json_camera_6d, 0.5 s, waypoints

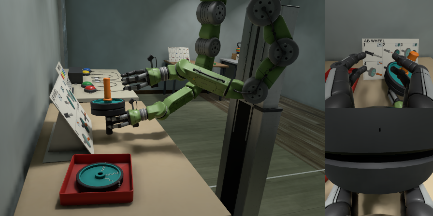R -253 65 1207, -97 20 -16, -20 -20 96, 22, tips 19 -19 146, 18 19 146, -18 20 146, -18 -20 146. L -155 -110 1053, -97 21 -13, -20 -33 92, 58, tips 18 37 146, 18 -37 146, -18 -37 146, -18 37 146. Base. Camera 536, 7 -95 -31
{"right": {"position": [-0.253, 0.065, 1.207], "rotation": [-0.161, -0.960, -0.229, -0.201, -0.195, 0.960], "gripper": 0.022, "thumb": [0.019, -0.019, 0.146], "index": [0.018, 0.019, 0.146], "middle": [-0.018, 0.020, 0.146], "ring": [-0.018, -0.020, 0.146]}, "left": {"position": [-0.155, -0.110, 1.053], "rotation": [-0.154, -0.920, -0.360, -0.197, -0.328, 0.924], "gripper": 0.058, "thumb": [0.018, 0.037, 0.146], "index": [0.018, -0.037, 0.146], "middle": [-0.018, -0.037, 0.146], "ring": [-0.018, 0.037, 0.146]}, "base": [0.000, 0.000, 0.000]}

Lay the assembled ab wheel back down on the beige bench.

{"right": {"position": [-0.219, 0.072, 1.202], "rotation": [-0.359, -0.932, 0.048, 0.002, 0.051, 0.999], "gripper": 0.007, "thumb": [0.019, 0.012, 0.129], "index": [0.019, -0.024, 0.120], "middle": [-0.017, -0.024, 0.119], "ring": [-0.017, 0.024, 0.118]}, "left": {"position": [-0.135, -0.107, 0.969], "rotation": [-0.133, -0.926, -0.354, -0.202, -0.325, 0.924], "gripper": 0.059, "thumb": [0.018, 0.038, 0.146], "index": [0.018, -0.038, 0.146], "middle": [-0.018, -0.038, 0.146], "ring": [-0.018, 0.038, 0.147]}, "base": [0.000, 0.000, 0.000]}
